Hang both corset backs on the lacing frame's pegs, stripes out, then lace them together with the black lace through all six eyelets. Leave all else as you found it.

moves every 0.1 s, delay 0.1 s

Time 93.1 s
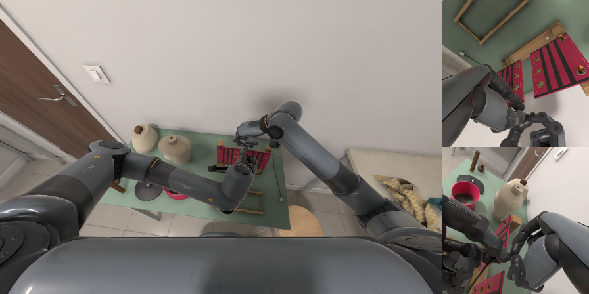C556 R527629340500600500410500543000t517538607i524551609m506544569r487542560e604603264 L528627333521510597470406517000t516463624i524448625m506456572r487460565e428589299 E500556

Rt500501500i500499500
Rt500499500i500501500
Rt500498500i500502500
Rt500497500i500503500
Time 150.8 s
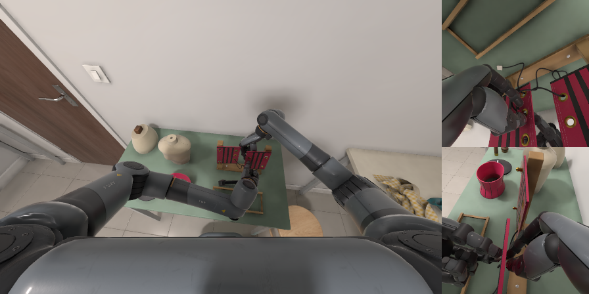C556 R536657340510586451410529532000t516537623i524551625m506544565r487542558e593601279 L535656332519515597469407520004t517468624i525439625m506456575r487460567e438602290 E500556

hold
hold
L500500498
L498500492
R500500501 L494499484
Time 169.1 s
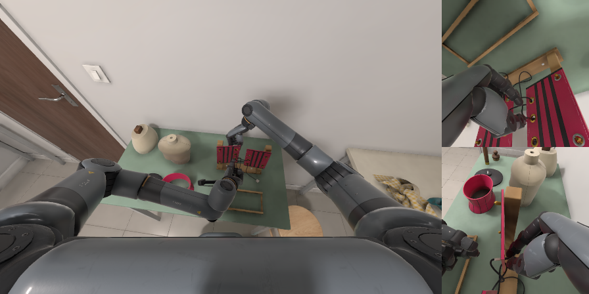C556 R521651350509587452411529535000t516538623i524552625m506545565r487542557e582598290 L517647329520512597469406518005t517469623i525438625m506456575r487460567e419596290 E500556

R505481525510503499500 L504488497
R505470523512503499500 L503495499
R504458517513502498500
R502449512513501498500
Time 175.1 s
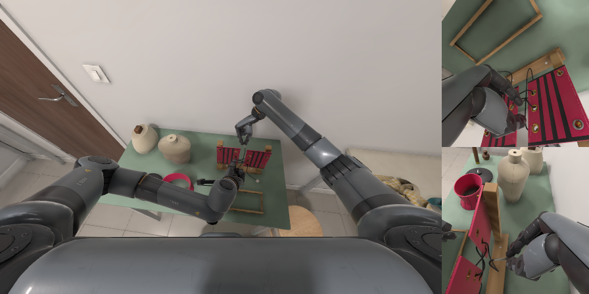C556 R530645356507587451413529540000t517538623i524552625m506545564r486543557e586595290 L518643327521514597469407520005t517469623i525438625m506456575r487460567e419595290 E500556

R498499485502510500500
R498498483503512500500 L501500500
R498499483502511500500 L505501506
R498500486501508501500 L509501513501500500500
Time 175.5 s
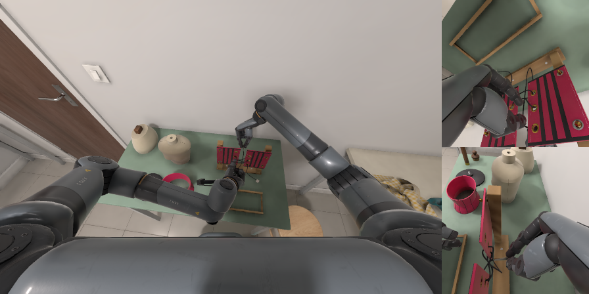C556 R529644350500589454420528554000t517538623i524552625m506545564r486543557e593600282 L518643328521514597470407520005t517469623i525438625m506456575r487460567e420595291 E500556

R498500489 L511501515
R499500490500501500500 L511501514
R499500494 L510501511
R499500497 L510500509
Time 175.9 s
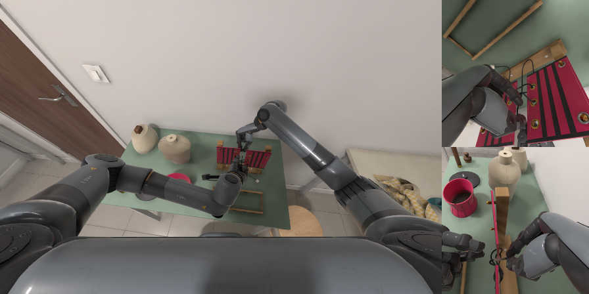C556 R528644345497589455423527558000t517538623i524552625m506545564r486543557e595601277 L523644334521513597469407519005t517469623i525438625m506456575r487460567e425595293 E500556

Rt502507498 L508500506
L507500505
L506500504
L506500504
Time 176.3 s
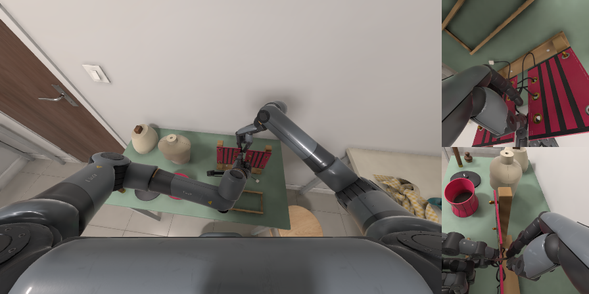C556 R528645345497589455423527558000t516538623i524552625m506545564r486543557e595601278 L527644337521513597469407519005t517469623i525438625m506456575r487460567e428595294 E500556

hold
L501499501
hold
hold
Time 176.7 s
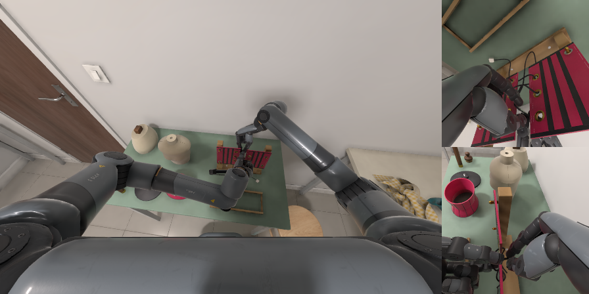C556 R528645345497589455423527558000t516538623i524552625m506545564r486543557e595601278 L528644338521513597469407519005t517469623i525438625m506456575r487460567e428595295 E500556

hold
hold
hold
hold
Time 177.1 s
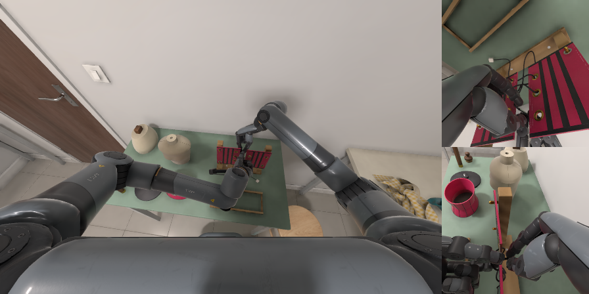C556 R528645345497589455423527558000t516538623i524552625m506545564r486543557e595601278 L528644338521513597469407519005t517469623i525438625m506456575r487460567e429595294 E500556

hold
Lt500496500i499504500
Lt500495500i499505500
L500501500t500495500i499505500
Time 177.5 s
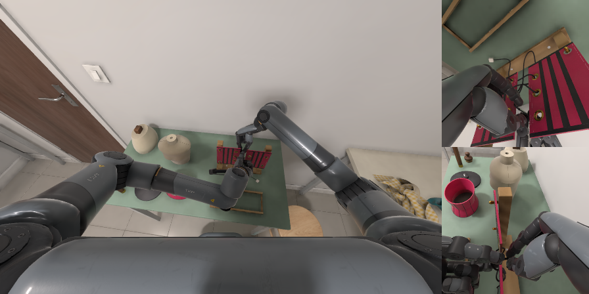C556 R528645345497589455423527558000t516538623i524552625m506545564r486543557e595601278 L528644338521513597469407519002t517467623i525440625m506456575r487460567e429595295 E500556

Lt500496500i499506500
Lt500496500i499506500
Lt500496500i499506499
Lt501500500
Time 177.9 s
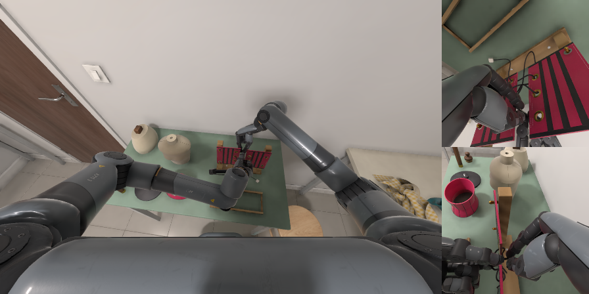C556 R528645345497589455423527558000t516538623i524552625m506545564r486543557e595601278 L528644338521513597469407519000t516462624i524446626m506456575r487460567e429595294 E500556

Lt501497499i500505498m500500499r500500499
Lm500500498r500500498
Lm500500497r500500497
hold
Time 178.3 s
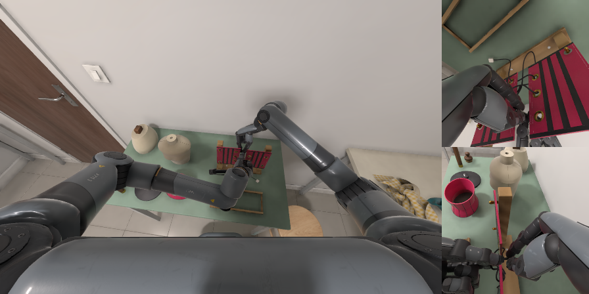C556 R528645345497589455423527558000t516538623i524552625m506545564r486543557e595601278 L528644338521513597469407519000t516463624i524448625m506456573r487460566e429595294 E500556

hold
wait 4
Rt501504499i499495498
Rt500501500i500499500
Rt500499500i500501500
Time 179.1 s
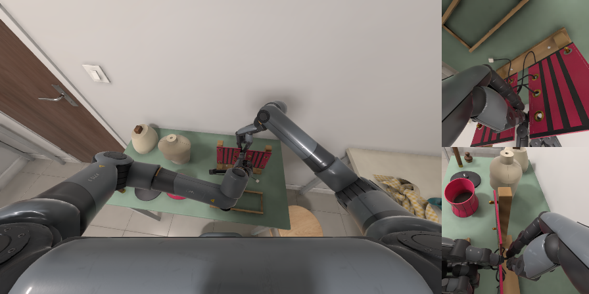C556 R528645345497589455423527558000t516538623i524552625m506545564r486543557e595601278 L528644338521513597469407519000t516463624i524448625m506456572r487460564e429595294 E500556

Rt500499500i500502500
Rt500498500i500502500
Rt501498500i501507501
Rt501494499i501512499m500499503r500499503
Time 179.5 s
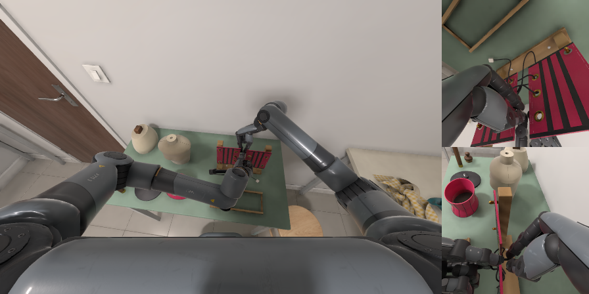C556 R528645345497589455423527558000t515535623i524551625m506545564r486543557e595601278 L528644338521513597469407519000t516463624i524448625m506456572r487460564e429595294 E500556

Rt501493500i501514498m500499507r500499505
Rt501496500i501508498m500499507r500499505
Rt500500501i500502500m500500506r500499505
Rm500500504r500499504
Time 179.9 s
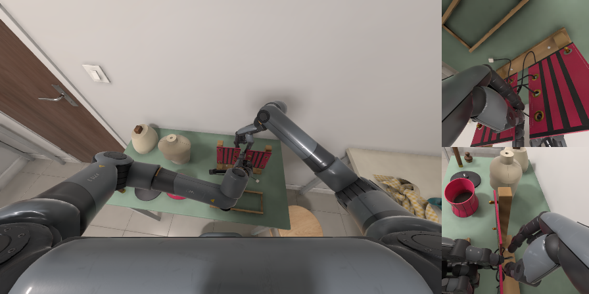C556 R528645345497589455423527558008t517529623i525564624m506544571r487541562e595601278 L528644338521513597469407519000t516463624i524448625m506456572r487460564e429595294 E500556

Rt500502500m500500503r500499503
R501500502m500500502 L499500496
R503500508499499500500r500500501 L498499489
R508501510499496500500 L500500483
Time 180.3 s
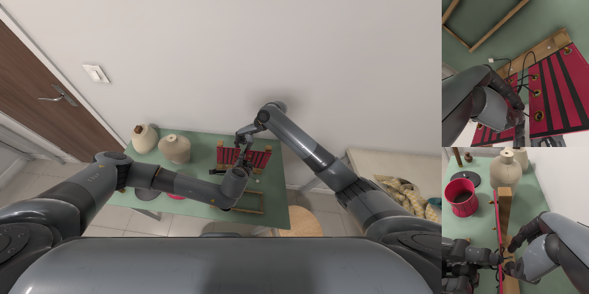C556 R528645345497589454423527558005t517531623i525562625m506544574r487540566e594601279 L527644336521513597469407519000t516463624i524448625m506456572r487460564e428596294 E500556

R514503505498491500500 L504501479
R518505498497489501500 L508503479500503500500
R516504497497491501500 L512504483501507500500
R511502497498494500500 L513504488501509500500
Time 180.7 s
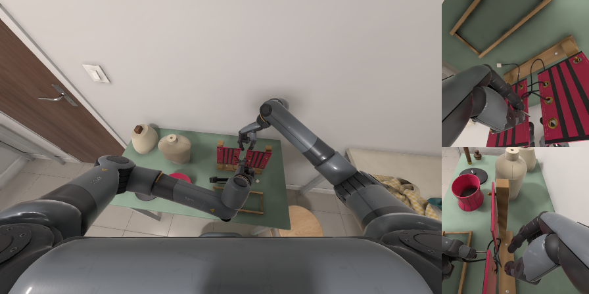C556 R535646347502587451416528547004t517532623i525562625m506544575r487540566e595599281 L530645328524513596470407520000t516463624i524448625m506456572r487460564e430598292 E500556

R505501499 L509503493501507500500
R501500500500499500500 L505502497500505500500
hold
hold
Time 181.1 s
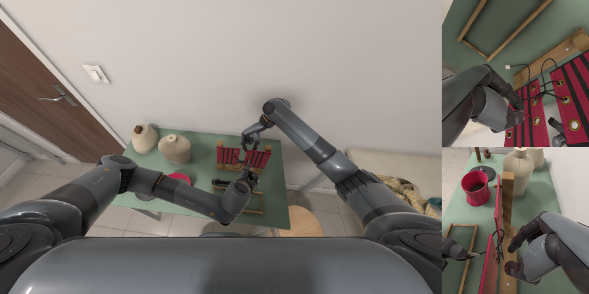C556 R537646346504587450414529543004t517532623i525562625m506544575r487540566e595598282 L534646325533512594472406522000t516463624i524448625m506456572r487460564e430597293 E500556

hold
R499500495500499500500 L501499503502497500500
R498499491500499499500 L502499506503494499500
R499499491 L503500507503493499500e511504499
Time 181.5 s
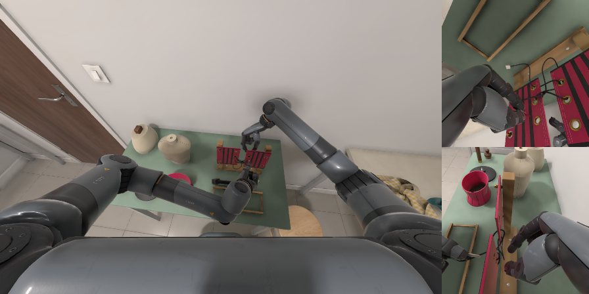C556 R536646345505587450414529542004t517532623i525562625m506544575r487540566e596599281 L534646326530511595472406520000t516463624i524448625m506456572r487460564e432599293 E500556

R499500493 L503500507503494499500
R499500495 L503500509502496500500
R499500496 L502500509
L501500509
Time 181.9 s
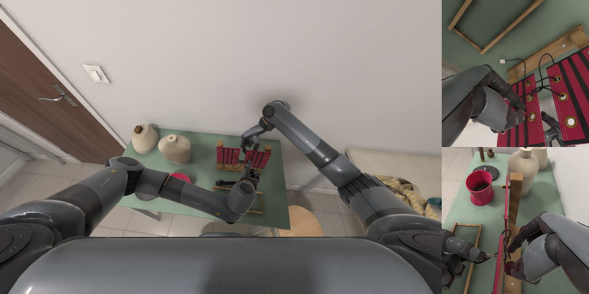C556 R536646342506587450414530542004t517532623i525562625m506544575r487540566e596599279 L535646330523507597469406514000t516463624i524448625m506456572r487460564e435599293 E500556

L501500509
L501500508
L501500507
L501500504
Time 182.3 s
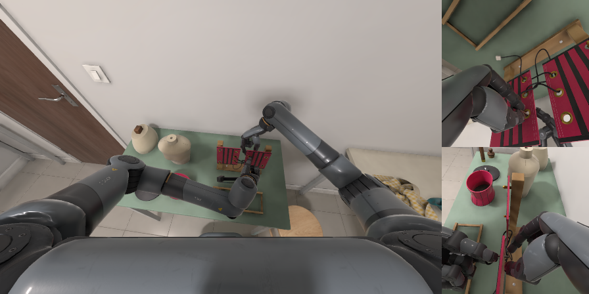C556 R536646342506587450414530542004t517532623i525562625m506544575r487540566e597599279 L535646334523507597469406514000t516463624i524448625m506456572r487460564e436599294 E500556

hold
L500500500
hold
hold
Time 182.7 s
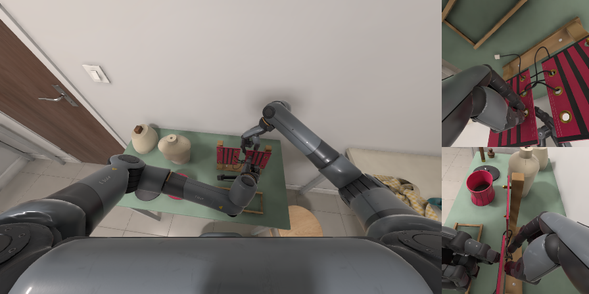C556 R536646342505587450414530542004t517532623i525562625m506544575r487540566e596599279 L535646334523507597469406515000t516463624i524448625m506456572r487460564e436598294 E500556

hold
hold
hold
hold
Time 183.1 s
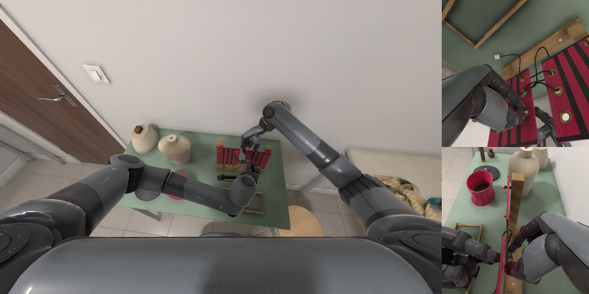C556 R536646342505587450414530542004t517532623i525562625m506544575r487540566e596599279 L535646334523507597469406515000t516463624i524448625m506456572r487460564e436598294 E500556

hold
hold
Rt500501500i500498500
R500500499t500504500i500496500
Ri500496500 L500500501
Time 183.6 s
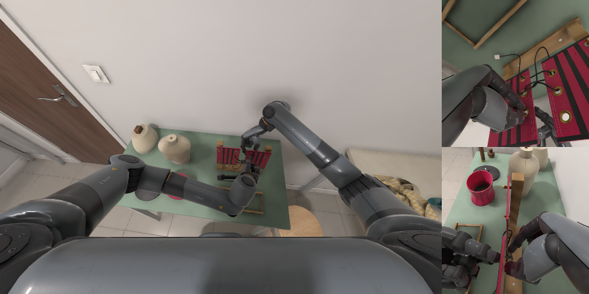C556 R536646342505587450414530542004t517532623i525561625m506544575r487540566e597599279 L535646334523507597469406515000t516463624i524448625m506456572r487460564e436598294 E500556

Rt500504500i500495500
Rt500504500i500495500
Ri500495500
Rt500504500i500495500
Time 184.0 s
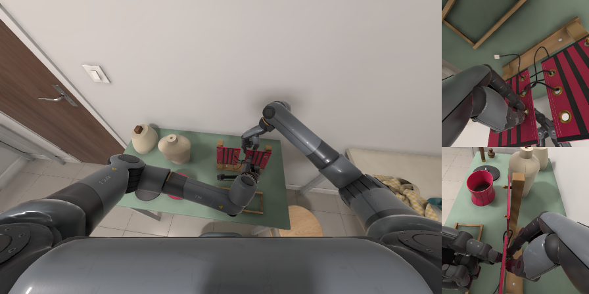C556 R536646342505587450414530542000t517537623i524555625m506544575r487540566e597599279 L535646335523507597469406515000t516463624i524448625m506456572r487460564e436598294 E500556

Rt500501500i500497500
Rt501502499i500497498m500500499r500500499
R500500499m500500498r500500498
Rt501505499i500496499m500500497
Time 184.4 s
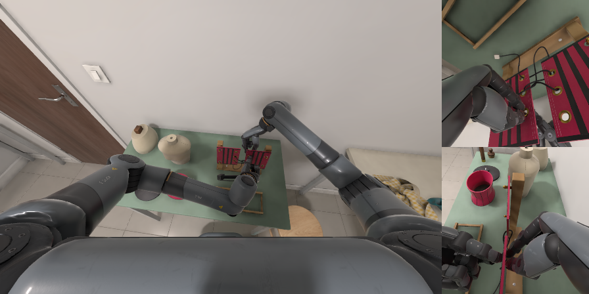C556 R536646342505587450414530542000t517537624i524553625m506544574r487541566e597599279 L536646335523507597469406515000t516463624i524448625m506456572r487460564e436598294 E500556

Rt500504499r500500498
hold
hold
hold
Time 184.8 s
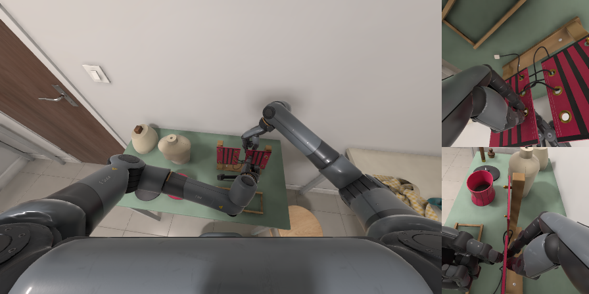C556 R536646342505587450414530542000t516538623i524553626m506544572r487541564e597599279 L536646335523507597469406515000t516463624i524448625m506456572r487460564e436598294 E500556

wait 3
Rt501505499i499494498m500500499r500500499
Rt501508498i499491496m500500497r500501498
Rr500500497
Rm500500497r500500497
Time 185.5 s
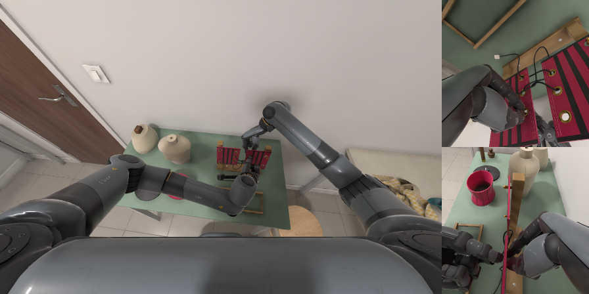C556 R536646342505587450414530542000t516538623i524552625m506544570r487541562e597599279 L536646335523507597469406515000t516463624i524448625m506456572r487460564e436598294 E500556

Rt502508498m500500497r500500497
Rm500500497
Lm500500499r500500499
Rt502507498m500501498r500501498 Lt501499500i500501500m500501500r500499500
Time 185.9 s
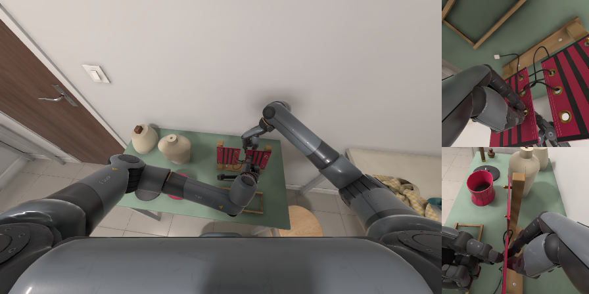C556 R536646342505587450414530542000t516539624i524553625m506544566r487541559e597599279 L536646335523507597469406515000t516463624i524448625m506456572r487460564e436598294 E500556

Lt501503500i501495500m500500502r500500502
Lt501505500i501492500m500500504r500500503
Lt501506500i501491500
Lt500505500i501494500
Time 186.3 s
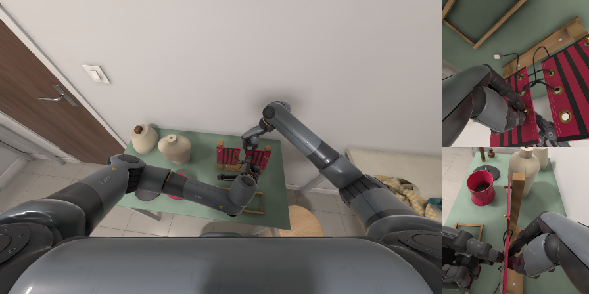C556 R536646342505587450414530542000t516539624i524553625m506545565r487542557e597599279 L535646335523507597469406514000t517466624i524443625m506457574r487459566e436598294 E500556

Lt500504500
hold
hold
hold
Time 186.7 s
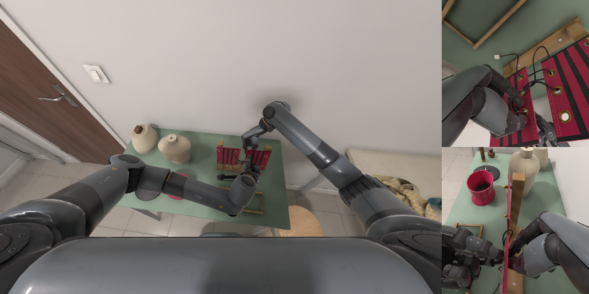C556 R536646342505587450414530542000t516539624i524552625m506545565r487542557e597599279 L535646335523507597469406515006t517470624i525438625m506456575r487459566e436598294 E500556

L499499498
L498499491t499500500
R500500501 L494499484t500499500
R501500507 L486497481499499500500t500498500
R501499514500499500500 L479494483
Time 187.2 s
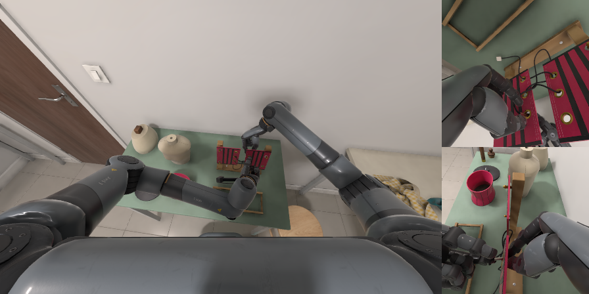C556 R536647342505587450414530542000t516539624i524552625m506545565r487542557e596599280 L533646330523508597470406515006t517470624i525438625m506456575r487459566e433599292 E500556

R501496520503499500500 L474489491498499500500
R502491524506498500500 L471485500496499500500
R502483525508498499500 L474485503496498500500
R501474524510498499500 L480488502
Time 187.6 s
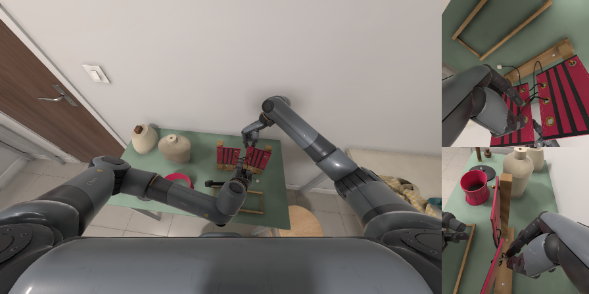C556 R537644351507589455413527542000t516539624i524552625m506545565r487542557e594596285 L522641327522512597469407519004t517468624i525438625m506456575r487459566e422595291 E500556

R500463520512499499500 L489493501499499500500
R499454516513500498500
R498450513513500498500
R497449511512500499500
